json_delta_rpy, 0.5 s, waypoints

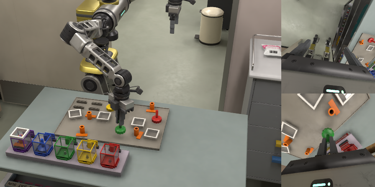R 274 -625 104, -6 -9 -99, 83 -55 0, 11. L 400 -53 307, 0 0 -100, 0 -100 0, 110. Base. Camera 676 -1867 1123, -20 80 -56, 97 24 0

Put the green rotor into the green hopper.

{"right": {"position": {"x": -79.7, "y": -73.7, "z": 73.0}, "rotation": {"roll": 0.3, "pitch": 0.1, "yaw": 1.7}, "grip": 0.07}, "left": {"position": {"x": -0.2, "y": 0.0, "z": 0.1}}}
